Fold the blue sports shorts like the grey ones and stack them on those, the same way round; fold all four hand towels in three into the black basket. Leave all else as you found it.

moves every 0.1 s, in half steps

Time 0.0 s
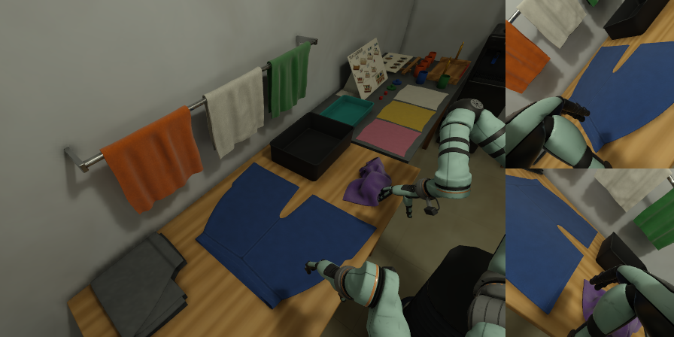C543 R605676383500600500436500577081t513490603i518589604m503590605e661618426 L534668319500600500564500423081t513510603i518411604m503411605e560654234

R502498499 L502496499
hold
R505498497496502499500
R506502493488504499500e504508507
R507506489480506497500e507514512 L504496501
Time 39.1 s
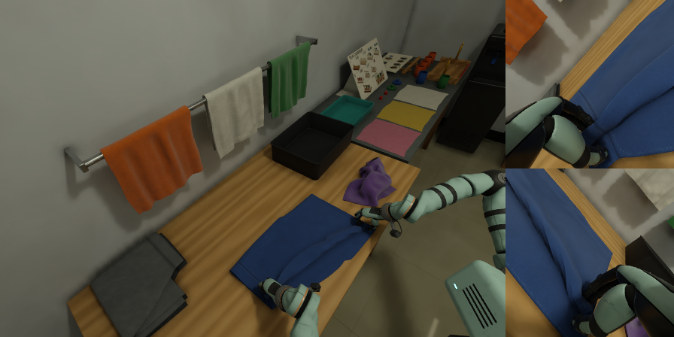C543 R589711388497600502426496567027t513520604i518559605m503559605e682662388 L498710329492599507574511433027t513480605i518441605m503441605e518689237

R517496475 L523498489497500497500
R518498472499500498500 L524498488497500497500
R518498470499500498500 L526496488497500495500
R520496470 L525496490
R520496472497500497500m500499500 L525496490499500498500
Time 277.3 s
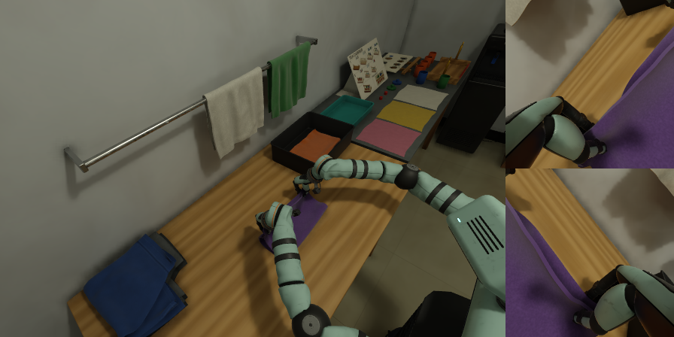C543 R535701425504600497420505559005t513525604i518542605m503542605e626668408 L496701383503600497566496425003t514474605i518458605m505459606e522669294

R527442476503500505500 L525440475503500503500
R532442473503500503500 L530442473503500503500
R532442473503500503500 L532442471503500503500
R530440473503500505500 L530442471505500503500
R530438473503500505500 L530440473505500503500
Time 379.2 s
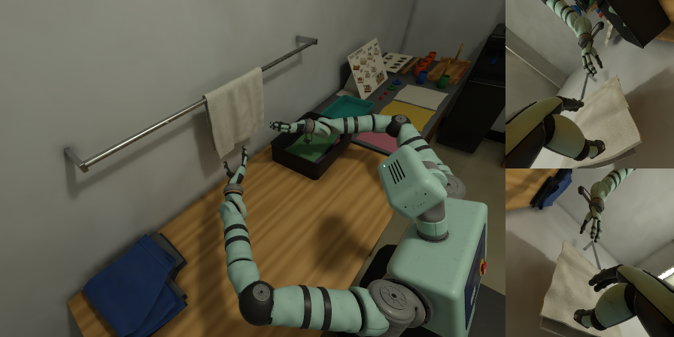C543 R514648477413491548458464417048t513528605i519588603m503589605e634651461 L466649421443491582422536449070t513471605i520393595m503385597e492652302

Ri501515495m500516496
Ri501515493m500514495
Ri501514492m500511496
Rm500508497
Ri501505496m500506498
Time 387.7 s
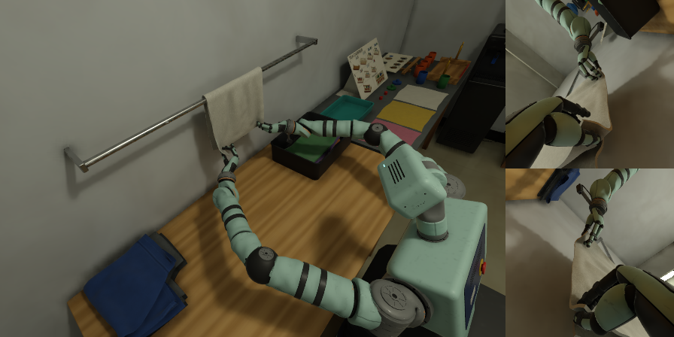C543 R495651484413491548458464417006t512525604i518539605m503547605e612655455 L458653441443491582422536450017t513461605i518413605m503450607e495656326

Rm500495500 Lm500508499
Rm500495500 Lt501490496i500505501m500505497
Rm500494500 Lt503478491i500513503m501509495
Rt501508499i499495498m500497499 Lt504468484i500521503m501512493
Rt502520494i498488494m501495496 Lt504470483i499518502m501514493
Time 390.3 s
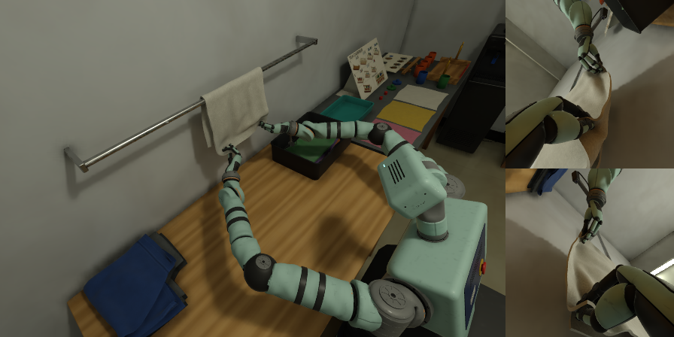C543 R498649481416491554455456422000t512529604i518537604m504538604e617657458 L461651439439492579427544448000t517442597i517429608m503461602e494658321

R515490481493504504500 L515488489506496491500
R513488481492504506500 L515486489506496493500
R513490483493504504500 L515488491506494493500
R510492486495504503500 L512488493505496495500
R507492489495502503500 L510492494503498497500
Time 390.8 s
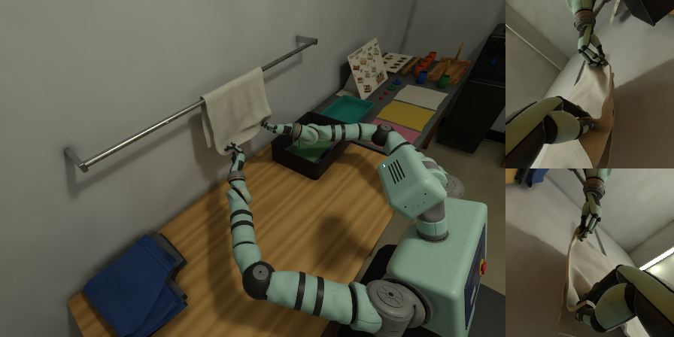C543 R501648477419493558454449428000t512529604i518537604m504538604e621660460 L464649437435492576432551447000t517442597i517429608m503461602e492662319

R506494493 L507494496
hold
hold
hold
hold
R506492493497502503500 L507494496503498495500
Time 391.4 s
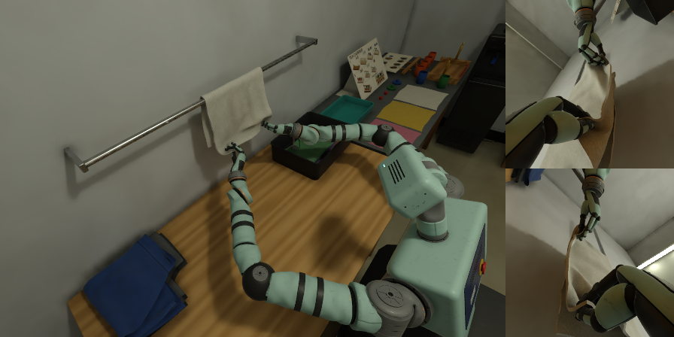C543 R501647477419493558454447429000t512529604i518537604m504538604e622660460 L465648437435493575433553447000t517442597i517429608m503461602e492662318

R509486490490504506500 L510492492506498491500
R514480485485504509500 L513488489510496486500
R517474482482504512500 L518482486515496483500
R520470480478504515500 L520478485516496479500
R520468480476506514500 L523476483516494477500
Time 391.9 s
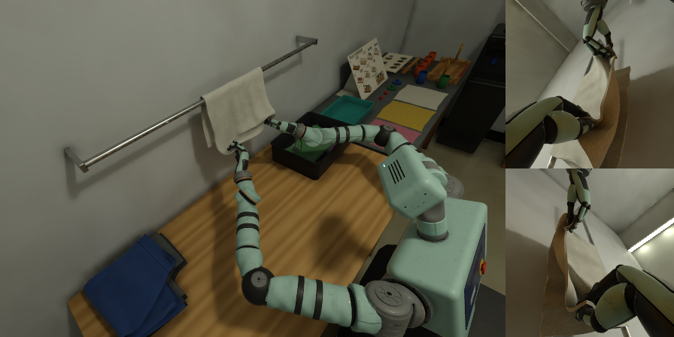C543 R505642473422495562458431441000t512529604i518537604m504538604e624661461 L468645434431495572445569452000t517442597i517429608m503461602e492664316

R521466481476506514500 L523474483518494478500e500502500
R521464481475506516500 L523474481518494478500
R522462479475506516500e494496499 L523472481516494477500
R522462479476506514500e497490497 L523468481516494477500
R524460479475502510500 L525466482515498475500
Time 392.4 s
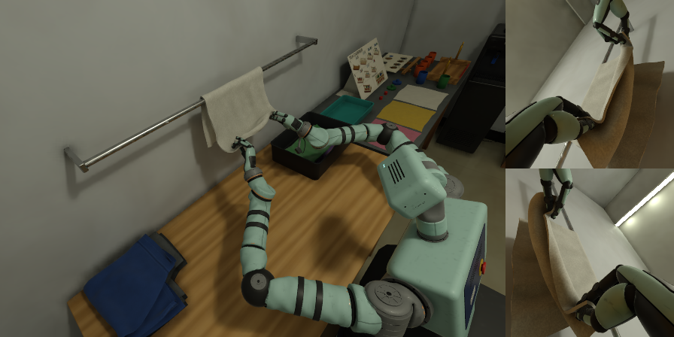C543 R511633468426501567465414462000t512529604i518537604m504538604e625659461 L474638429427500568465586462000t517442597i517429608m503461602e492664316

R524456479473498508500 L526466480511502474500
R524456479473496508500 L524464479509504473500
R525454482474494506500 L524460479507506473500
R525452482472494505500 L526456478507506473500
R526450480472494505500e509470496 L528452478507506473500
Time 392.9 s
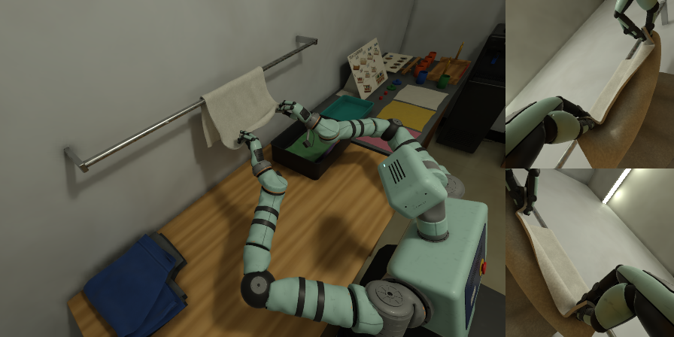C543 R517621463422513561472405485000t512530604i518537604m504538604e628655461 L481628424432514572488595470000t517442597i517429608m503461602e492661314

R526450478472494503500e509470496 L528452478507506473500e503474497
R528446480472494503500e507476496 L529450476507506473500
R528446480472492505500e507478496 L529446476507508473500
R528446480472492505500e508472494 L529446476507508473500
R526448480474494504500e503476495 L528446478506506475500
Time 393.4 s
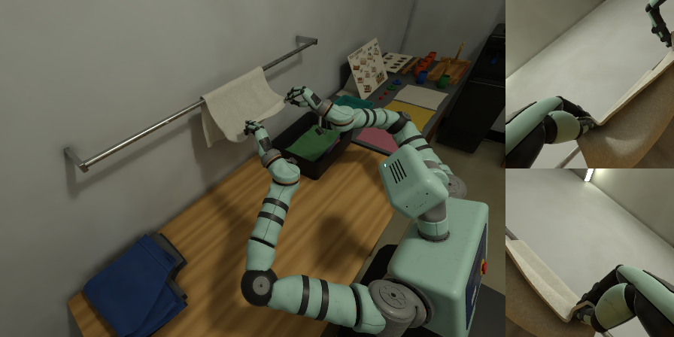C543 R524608458417525550476403509000t511530604i518537604m504538604e631646459 L489615418442526578511597477000t517442597i517429608m503461602e493653312

R523450481476496504500e498476493 L528450480506504477500
R518462486481496501500e500484494 L521462483504504483500e505484505
R516468487487496501500e500484494 L516468486503504488500
R508486494 L508486494
L503490497500500498500
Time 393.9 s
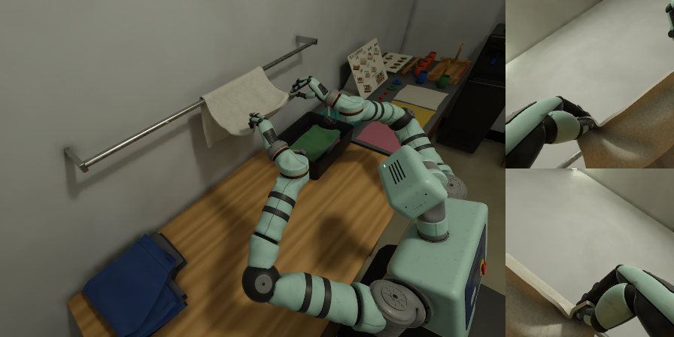C543 R528601455416530544477405521000t511530604i518537604m504538604e632641458 L493608415448530580522595479000t517442597i517429608m503461602e494648313

R502496500500500502500 L502496499
R502496499
hold
hold
hold
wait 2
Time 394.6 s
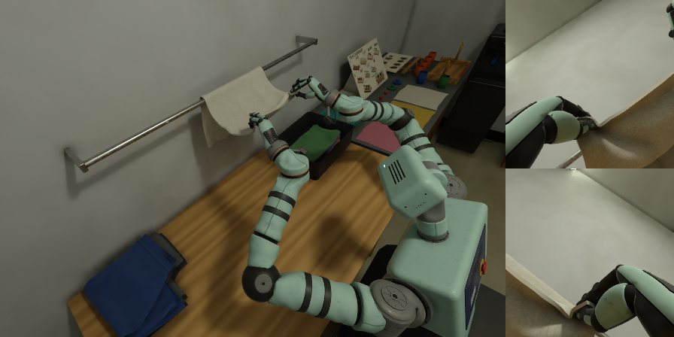C543 R528601455415530544477405521000t511530604i518537604m504538604e632641458 L493608415448530580523595479000t517442597i517429608m503461602e494648313

hold
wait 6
R505488495498498500500 L506488493500502498500
R511476490497496497500 L509476488499504496500
R518464486493494496500 L517464484498506493500
R523454483490492498500 L522454479496508491500
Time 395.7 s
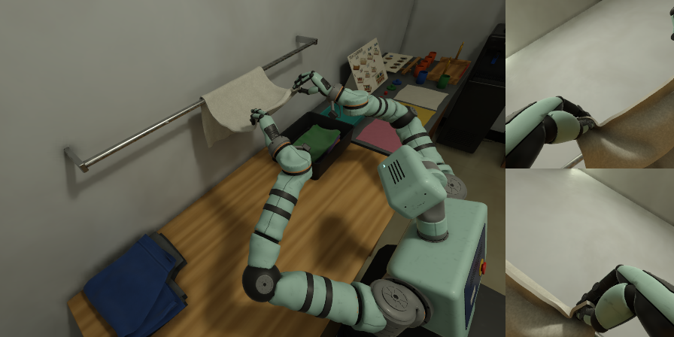C543 R530595453415533540475406524000t511530604i518537604m504538604e633639457 L495602413452533581526594477000t517442597i517429608m503461602e495645312

R526450480491492496500 L525450475497510489500
R526450478489490495500 L525450473497510489500
R529450476489490495500 L526450472497510489500e511468488
R529452476489490495500 L530452471497510489500m501502499e512468486
R532456473489490495500 L533454469495510488500
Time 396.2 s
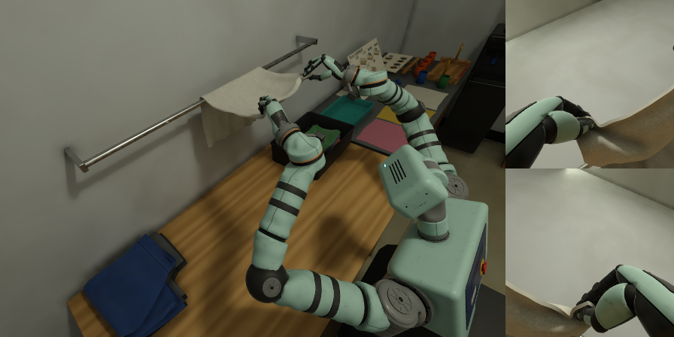C543 R537583447413541528468411531000t511530604i518536603m504538604e636631454 L503590406464541584533590470000t517442597i517429608m504461602e498636308

R534460474489490495500 L530458471495512488500
R532460473489488495500 L531460469497512489500
R532462473489490495500 L531464467497510489500m500503498
R535466470491492496500 L535466468497508489500
R535468468491494496500 L536466466496506491500
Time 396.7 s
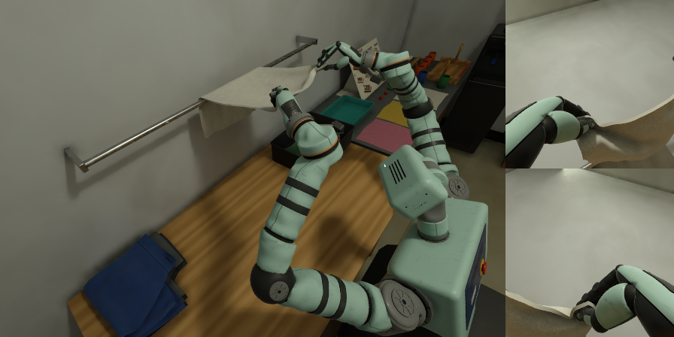C543 R546574439413547515461416536000t511530604i518536603m504538604e639625451 L512580397477547585540584464000t518442597i517429608m503461602e501630305

R537470468491496494500 L538468464496504491500
R538472466491496494500 L538472464496504491500
R540474465493496496500e514480485 L539474462496504493500
R540476465493496496500 L541476463496504493500
R540478467493496494500 L540478465496502493500e516476486
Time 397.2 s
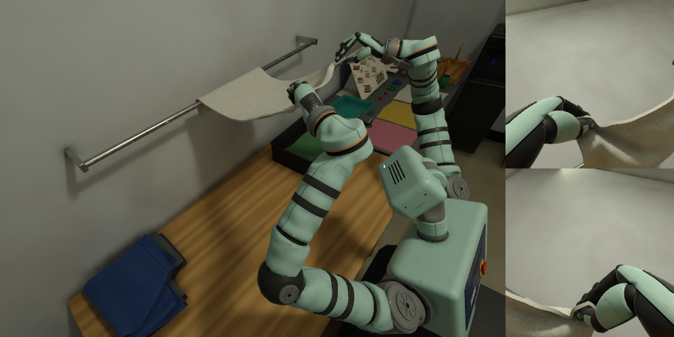C543 R555568431415552509456420541000t511530604i518536603m504538604e643620446 L521574389484552584544580459000t518442597i517429608m503461601e505623303

R535482468493498496500 L538480466496502493500e514478485
R530488473495498497500 L530486471498502493500
R521492481497498497500 L520492480497502495500
R510494492 L509494490
hold
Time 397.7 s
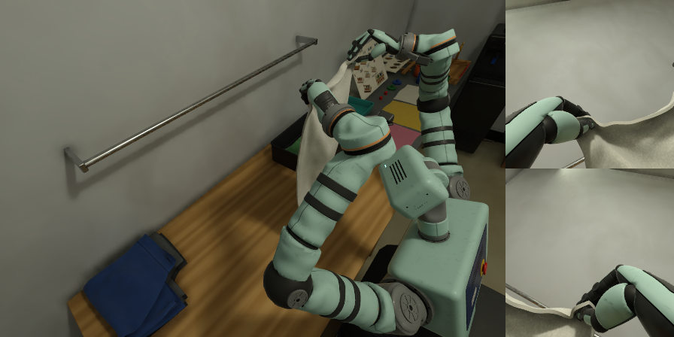C543 R562566425416554505453423543000t511530604i518536603m504538604e645617444 L528572382488555583548576457000t518442597i517429608m503461601e508619300

L502496499
hold
hold
hold
hold
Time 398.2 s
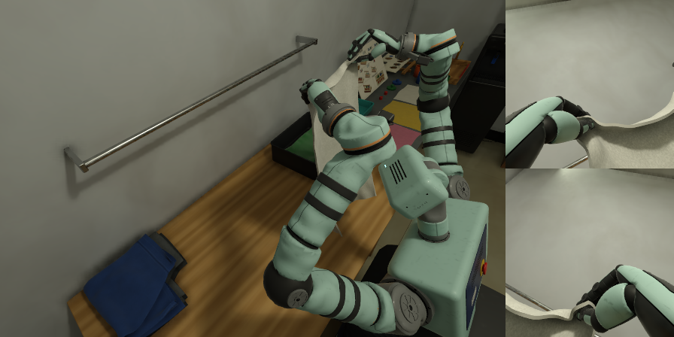C543 R562566425416554505453423543000t511530604i518536603m504538604e645617444 L528572382488555583548576456000t518442597i517429608m503461601e508619300

hold
hold
hold
hold
hold
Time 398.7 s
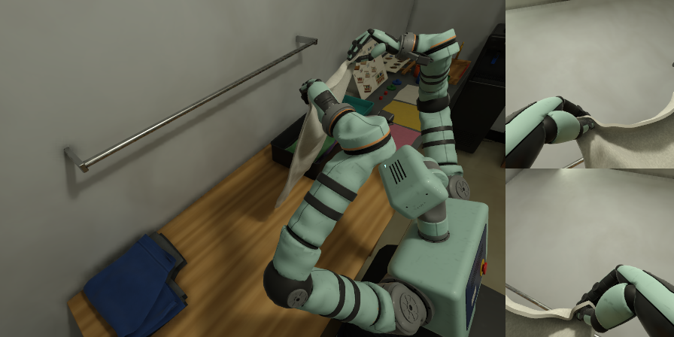C543 R562566425416554505453423543000t511530603i518536603m504538604e645617444 L528572382488555583547576456000t518442597i517429608m503461601e508619300

hold
hold
hold
hold
hold
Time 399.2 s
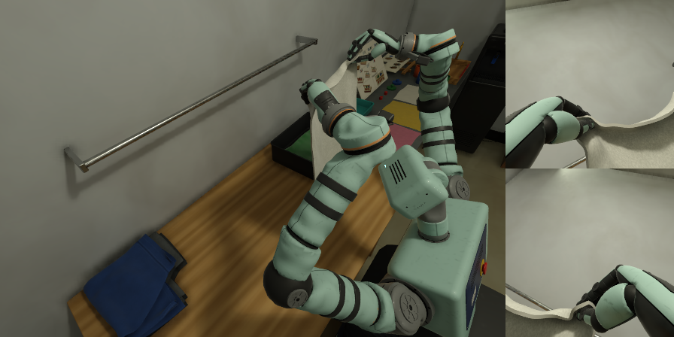C543 R562566425416554505453423543000t511530603i518536603m504538604e645617444 L528572383488555583548576456000t518442597i517429608m503461601e508619300

hold
hold
hold
hold
hold
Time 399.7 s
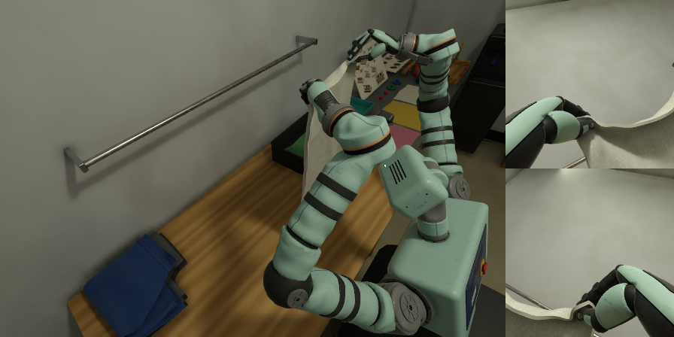C543 R562566425416554505453423543000t511530603i518536603m504538604e645617444 L528572383488555583548576456000t518442597i517429608m503461601e508619300

hold
B499501500
B493503500
B482508500
R507492487500500500500 B469514500
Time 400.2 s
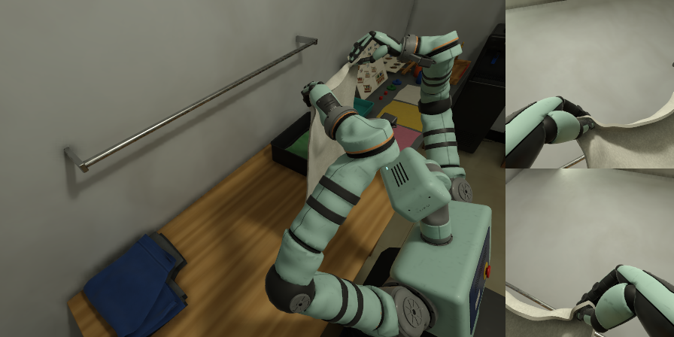C543 R563566421416555505452424544000t511530603i518536603m504538604e647617440 L530572379488555582548576456000t518442597i517429608m503461601e509619296

B458519499
R504492483 B451522499
B448523500
B448523500
B452522499
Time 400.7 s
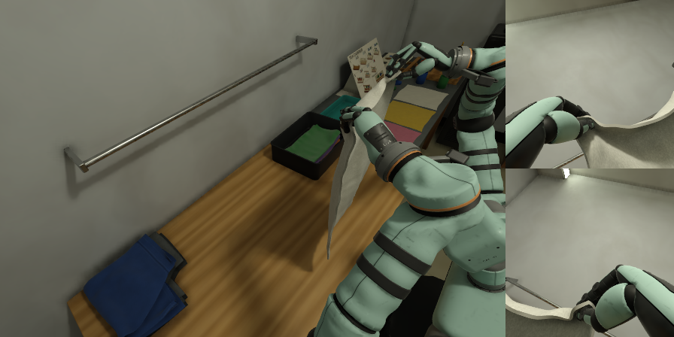C543 R576565391416555505453423543000t511530603i518536603m504538604e659616414 L543571349488555583547577457000t518442597i517429608m503461601e521619270

B460519499
B470514500
B482508500
hold
hold
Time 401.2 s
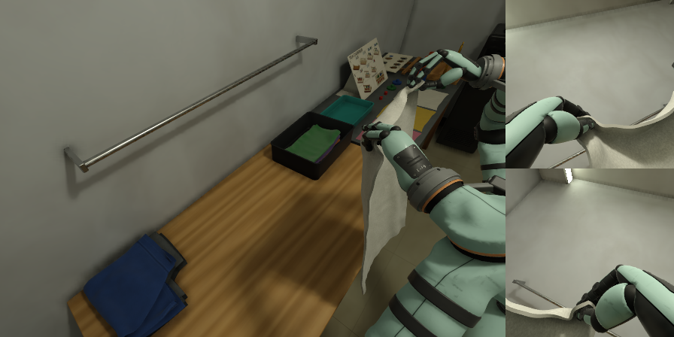C543 R581566380416555505453423544000t511530603i518536603m504538604e664617400 L547572338488555583547576456000t518442597i517429608m503461601e527619256

hold
hold
hold
hold
hold
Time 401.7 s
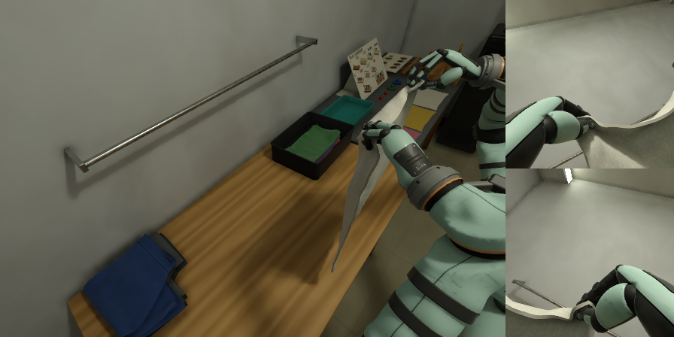C543 R581565380416555505453423543000t511530603i518536603m504538604e665616400 L548571338488555583547577457000t518442597i517429608m503461601e527619256

hold
hold
hold
hold
hold
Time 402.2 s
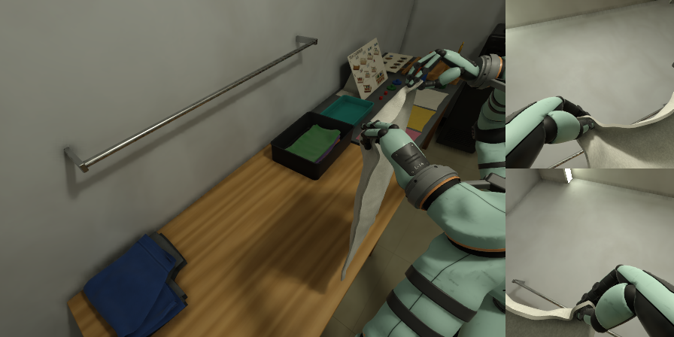C543 R581566381416555505453423544000t511530603i518536603m504538604e665616400 L547571339488555583547577456000t518442597i517429608m503461601e527619256

hold
hold
hold
hold
hold
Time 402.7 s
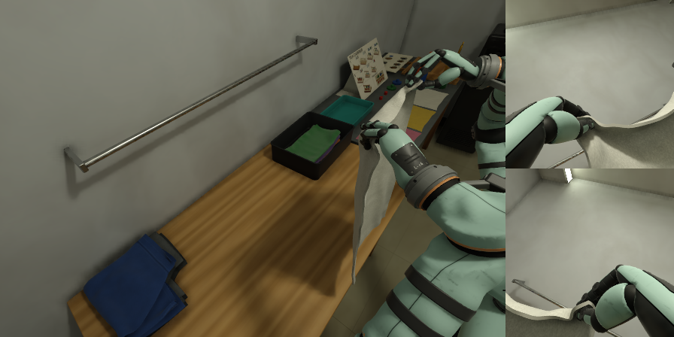C543 R581566381416555505453424544000t511530603i518536603m504538604e665617400 L547572339488555583547576456000t518442597i517429608m503461601e527619256

hold
hold
hold
hold
hold
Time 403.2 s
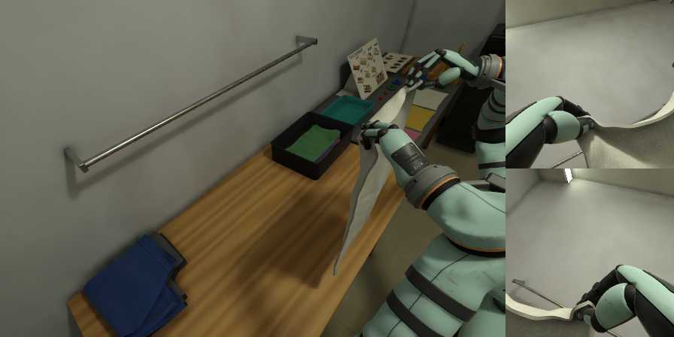C543 R581566381416555505453424544000t511530603i518536603m504538604e665617400 L547572339488555583547576456000t518442597i517429608m503461601e527619256

hold
hold
hold
hold
hold
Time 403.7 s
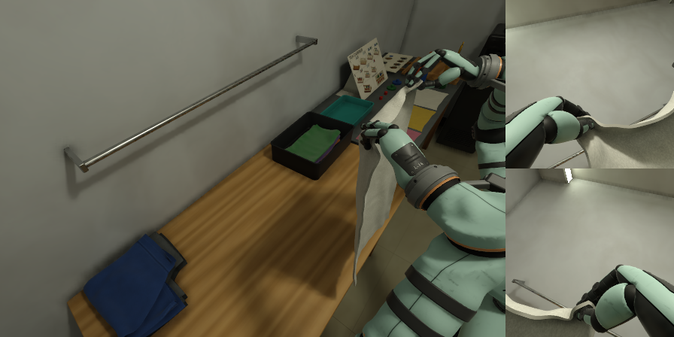C543 R581566381416555505453424544000t511530603i518536603m504538604e665617400 L547572339488555583547576456000t518442597i517429608m503461601e527619256

hold
hold
hold
hold
hold
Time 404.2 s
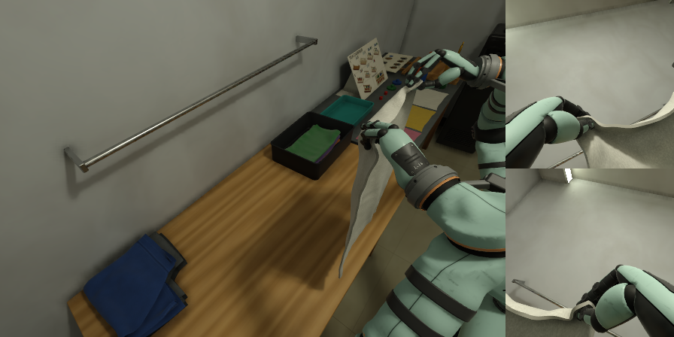C543 R581566381416555505453424544000t511530603i518536603m504538604e665617400 L547572339488555583547576456000t518442597i517429608m503461601e527619256

hold
hold
hold
hold
hold
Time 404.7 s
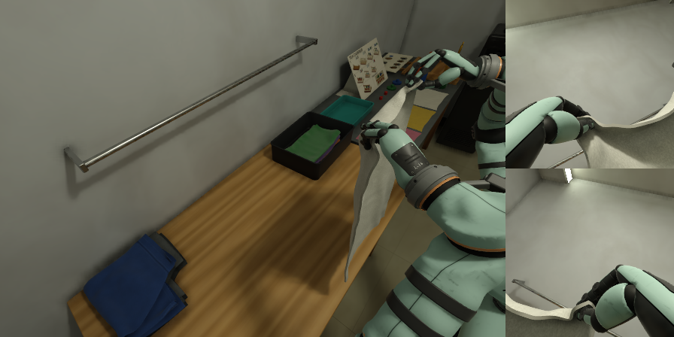C543 R581566381416555505453424544000t511530603i518536603m504538604e665617400 L547572339488555583547576456000t518442597i517429608m503461601e527619256

hold
hold
hold
hold
hold
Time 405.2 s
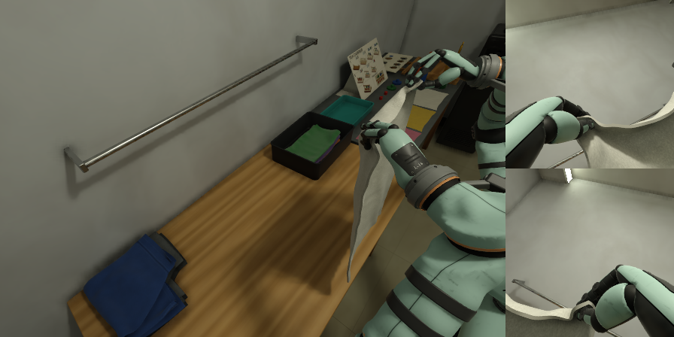C543 R581566381416555505453424544000t511530603i518536603m504538604e665617400 L547572339488555583547576456000t518442597i517429608m503461601e527619256

hold
hold
hold
hold
hold
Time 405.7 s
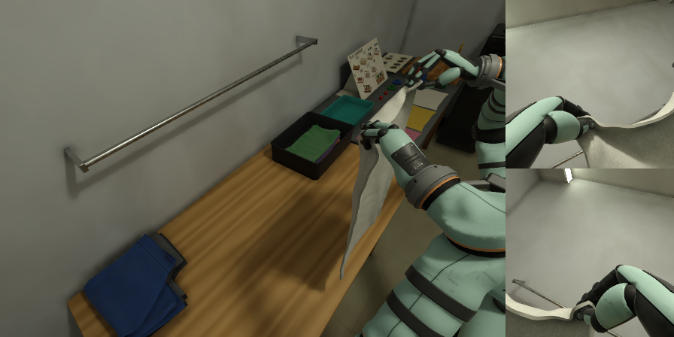C543 R581566381416555505453424544000t511530603i518536603m504538604e665617400 L547572339488555583547576456000t518442597i517429608m503461601e527619256

hold
hold
hold
hold
hold
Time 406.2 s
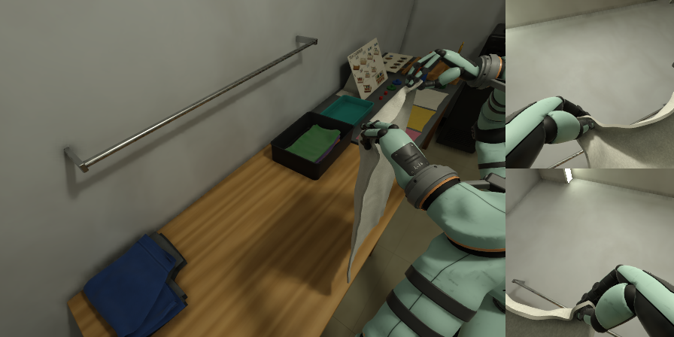C543 R581566381416555505453424544000t511530603i518536603m504538604e665617400 L547572339488555583547576456000t518442597i517429608m503461601e527619256

hold
hold
hold
hold
hold
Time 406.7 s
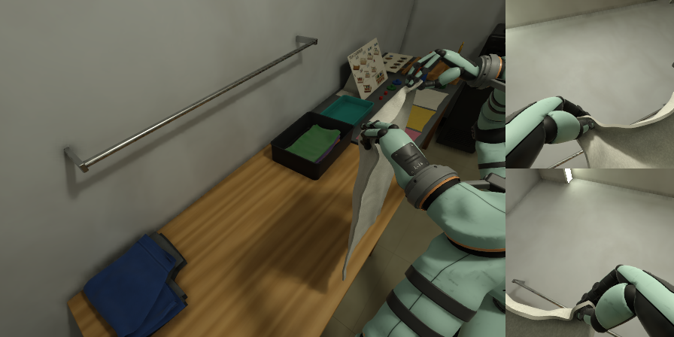C543 R581566381416555505453424544000t511530603i518536603m504538604e665617400 L547572339488555583547576456000t518442597i517429608m503461601e527619256

hold
hold
hold
hold
hold
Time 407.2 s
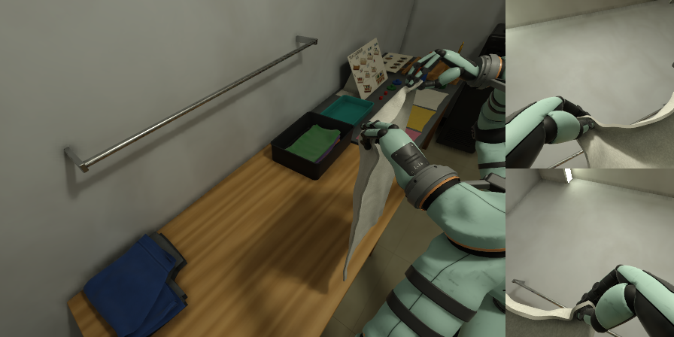C543 R581566381416555505453424544000t511530603i518536603m504538604e665617400 L547572339488555583547576456000t518442597i517429608m503461601e527619256

hold
hold
hold
hold
hold
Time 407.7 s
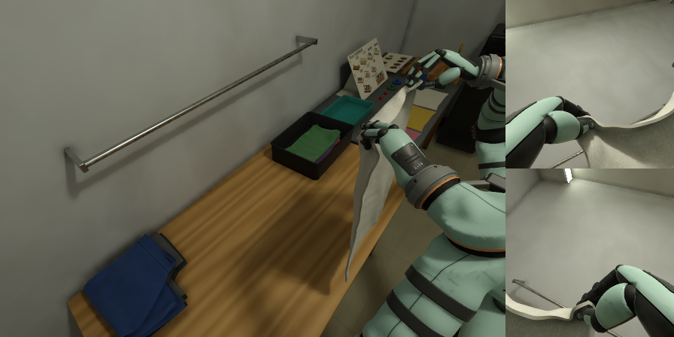C543 R581566381416555505453424544000t511530603i518536603m504538604e665617400 L547572339488555583547576456000t518442597i517429608m503461601e527619256

hold
hold
hold
hold
hold
R502508499498500500500 L500506498498500500500
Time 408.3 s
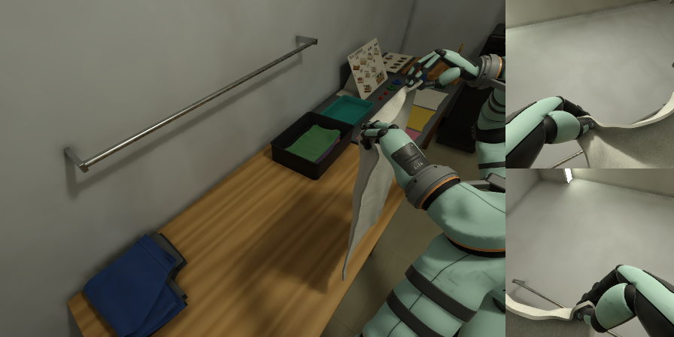C543 R581566381416555505453424544000t511530603i518536603m504538604e665617400 L547572339488555583547576456000t518442597i517429608m503461601e527619256

R500518500497500497500 L500516498497500497500
R498530501495500495500 L499526498497500495500
R497540503496500493500 L495534497496500493500
R495546505494500492500 L492540500494500492500
R492548506494500492500 L491542502492500492500
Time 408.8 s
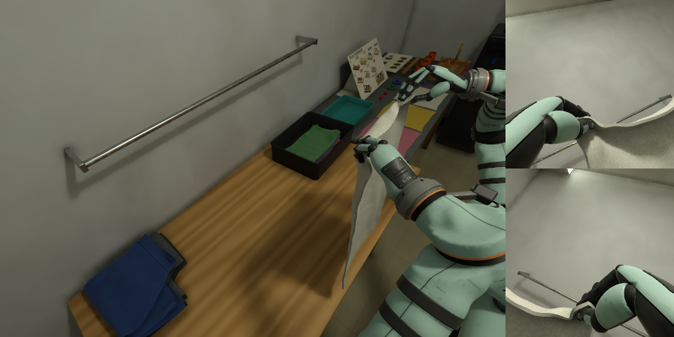C543 R580576382419559503449428547000t511530603i518536603m504538604e667620403 L546580339491558581551572454000t518442597i517429608m503461601e524623253

R492548508494498492500 L491542504492500492500
R492546508492498492500 L488542505494500492500
R489546512494500492500 L486542505493500494500
R484544513496500493500 L485542509495500495500
R482544514495500495500 L481542512495500497500
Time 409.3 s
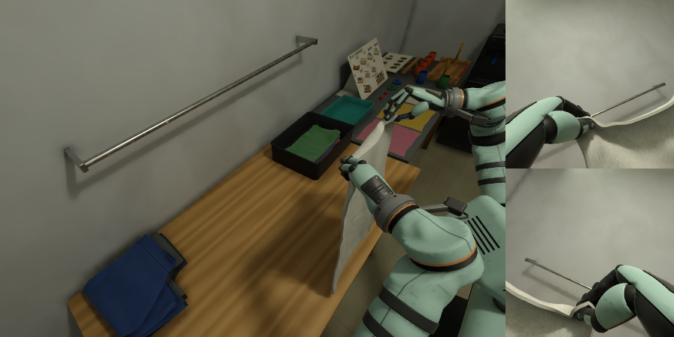C543 R576590385423564499444434551000t511530603i518536603m504538604e670626406 L542593341495563577556566450000t518442597i517429608m503461601e521628250

R479544517497500495500 L478540515495500497500
R479542519497500495500 L479538519497500495500
R479540519497500495500 L479538519497500497500
R479538519497500497500 L479538517495500497500
R479538519497500497500 L479536519
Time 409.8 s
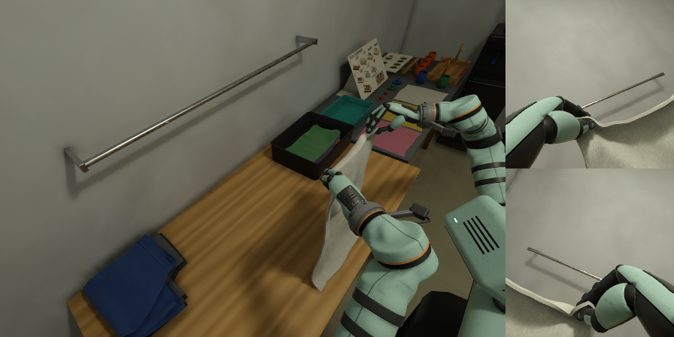C543 R570602391425567497442438553000t511530603i518536603m504538604e669631409 L535605346497567574558562447000t518442597i517429608m503461601e518634249

R476538521497502495500 L478536521497498497500
R476538521497502495500 L476538521495498497500
R476538521497500495500e492512506 L476536521
R476538523 L476534521497500497500
R476536523499500496500 L476534523497500497500
